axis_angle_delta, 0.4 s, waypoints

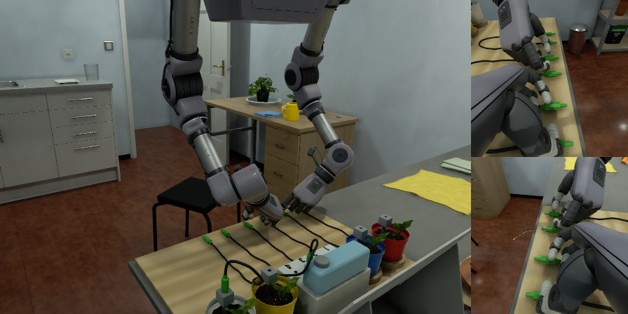R 12 -13 35, -52 -1 -86, 19 97 -13, 19, tips 15 23 108, 23 70 109, 5 43 74, -11 40 66, -27 38 59. L 12 123 34, -51 -2 -86, -26 96 13, 19, tips 15 -23 108, 23 -70 110, 5 -43 74, -11 -40 66, -27 -38 59. Base. Camera 723 -600 541, -77 55 -32, 57 82 1

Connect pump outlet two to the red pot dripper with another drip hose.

right position: 0.0 0.0 0.0; thumb: 0.0 0.0 0.0; index: 0.0 0.0 0.0; middle: 0.0 0.0 0.0; ring: 0.0 0.0 0.0; little: 0.0 0.0 0.0
left position: 0.0 0.0 0.0; gripper: 1.9; thumb: 0.0 0.0 0.0; index: 0.0 0.1 0.0; middle: 0.0 0.0 0.0; ring: 0.0 0.0 -0.1; little: 0.0 0.0 -0.1
base: 0.0 9.0 0.0
